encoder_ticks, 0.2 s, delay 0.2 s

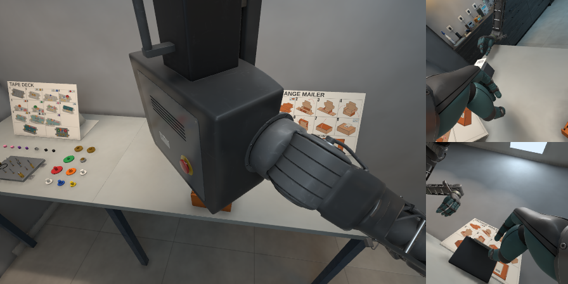R joints 48 51 -103 61 34 84 30, 483 -244 931, 32 88 -35, 12 33 94, 11, tips 15 28 125, 15 65 125, 6 44 75, -10 40 66. L joints 7 40 -32 131 52 -73 -19, 354 92 977, 0 0 -100, -35 94 -1, 21, tips 15 -29 124, 21 -64 125, 4 -65 125, -12 -65 122. Torso joints 464. Base. Camera -221 -348 1607, 43 62 -66, 81 -59 -2
2597,2624,878,2737,2438,2999,2392,11,15,28,125,15,65,125,6,44,75,-10,40,66,2125,2503,1684,3535,2636,1217,1826,21,15,-29,124,21,-64,125,4,-65,125,-12,-65,122,464,0,0,2048

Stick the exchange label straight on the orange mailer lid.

2596,2602,889,2752,2439,2961,2380,11,16,28,125,15,65,125,6,43,75,-10,40,66,2125,2502,1683,3535,2635,1217,1827,21,16,-28,125,21,-64,125,4,-65,126,-12,-65,122,464,0,0,2048
